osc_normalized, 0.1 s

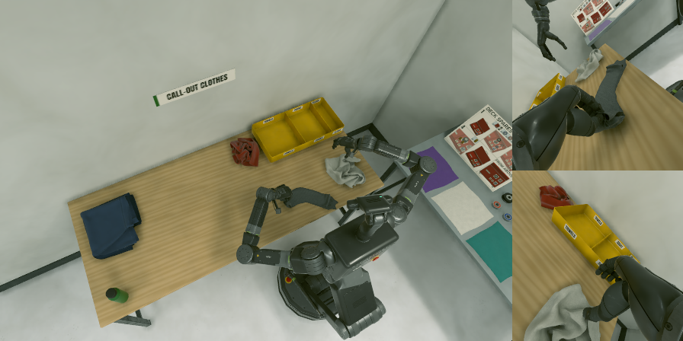R 487 -287 193, 0 0 -100, 97 25 0, 70, tips 15 4 125, 21 89 126, 4 89 125, -13 90 122, -27 90 109. L 407 106 92, 0 -17 -99, 1 99 -17, 0, tips 16 -49 120, 22 -59 127, 4 -55 125, -13 -49 122, -28 -51 110. Base. Camera -95 632 1736, 40 -25 -88, -47 -88 4

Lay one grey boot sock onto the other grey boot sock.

[0.000, 0.000, 0.000, 0.000, 0.000, 0.000, -0.46, 0.000, 0.000, 0.000, 0.000, 0.000, 0.000, 0.000, 0.000, 0.000, 0.000, 0.000, 0.000, 0.000, 0.000, 0.000, 0.000, -0.012, 0.013, 0.009, 0.001, -0.014, 1.00, 0.000, 0.000, 0.000, 0.000, 0.000, 0.000, 0.000, 0.000, 0.000, 0.000, 0.000, 0.000, 0.000, 0.000, 0.000, 0.000, 0.000, 0.000]
